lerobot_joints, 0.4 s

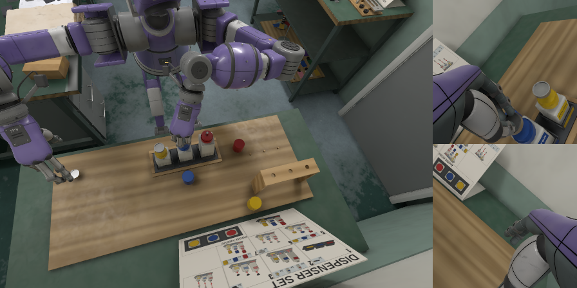R joints 150 77 -90 112 90 -79 26, 489 -316 239, 0 1 -100, 98 18 0, 96, tips 15 -12 123, 24 106 124, 6 100 126, -10 40 66. L joints 131 34 -78 121 74 -81 58, 466 -2 185, 0 0 -100, -87 50 0, 8, tips 15 -35 124, 24 -58 125, 7 -58 126, -10 -41 66. Torso joints 347. Base. Camera 767 -14 766, -39 17 -90, 26 96 7
{"right_j1.pos": 149.9, "right_j2.pos": 77.5, "right_j3.pos": -89.8, "right_j4.pos": 112.2, "right_j5.pos": 90.4, "right_j6.pos": -79.3, "right_j7.pos": 26.3, "right_grip.pos": 100, "right_thumb_x.pos": 14.9, "right_thumb_y.pos": -11.8, "right_thumb_z.pos": 123.1, "right_index_x.pos": 23.5, "right_index_y.pos": 105.9, "right_index_z.pos": 124.2, "right_middle_x.pos": 6.3, "right_middle_y.pos": 99.9, "right_middle_z.pos": 126.2, "right_ring_x.pos": -9.9, "right_ring_y.pos": 40.5, "right_ring_z.pos": 66.0, "left_j1.pos": 131.3, "left_j2.pos": 34.3, "left_j3.pos": -78.2, "left_j4.pos": 120.9, "left_j5.pos": 74.1, "left_j6.pos": -80.7, "left_j7.pos": 58.4, "left_grip.pos": 8, "left_thumb_x.pos": 15.2, "left_thumb_y.pos": -35.4, "left_thumb_z.pos": 124.3, "left_index_x.pos": 23.6, "left_index_y.pos": -58.1, "left_index_z.pos": 125.3, "left_middle_x.pos": 6.8, "left_middle_y.pos": -58.4, "left_middle_z.pos": 125.7, "left_ring_x.pos": -9.8, "left_ring_y.pos": -40.6, "left_ring_z.pos": 66.5, "t1.pos": 346.7, "forward.pos": 0.0, "left.pos": 0.0, "turn_left.pos": 0.0}

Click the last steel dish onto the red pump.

{"right_j1.pos": 148.7, "right_j2.pos": 79.4, "right_j3.pos": -90.2, "right_j4.pos": 113.4, "right_j5.pos": 89.7, "right_j6.pos": -78.0, "right_j7.pos": 25.6, "right_grip.pos": 96, "right_thumb_x.pos": 14.9, "right_thumb_y.pos": -2.2, "right_thumb_z.pos": 124.0, "right_index_x.pos": 23.8, "right_index_y.pos": 101.0, "right_index_z.pos": 125.2, "right_middle_x.pos": 6.2, "right_middle_y.pos": 99.9, "right_middle_z.pos": 124.6, "right_ring_x.pos": -9.8, "right_ring_y.pos": 40.5, "right_ring_z.pos": 66.1, "left_j1.pos": 131.9, "left_j2.pos": 36.1, "left_j3.pos": -77.3, "left_j4.pos": 121.3, "left_j5.pos": 75.4, "left_j6.pos": -81.2, "left_j7.pos": 57.4, "left_grip.pos": 17, "left_thumb_x.pos": 15.2, "left_thumb_y.pos": -29.4, "left_thumb_z.pos": 124.3, "left_index_x.pos": 23.6, "left_index_y.pos": -64.1, "left_index_z.pos": 125.3, "left_middle_x.pos": 6.8, "left_middle_y.pos": -64.4, "left_middle_z.pos": 125.7, "left_ring_x.pos": -9.8, "left_ring_y.pos": -40.6, "left_ring_z.pos": 66.6, "t1.pos": 346.7, "forward.pos": 0.0, "left.pos": 0.1, "turn_left.pos": 0.0}
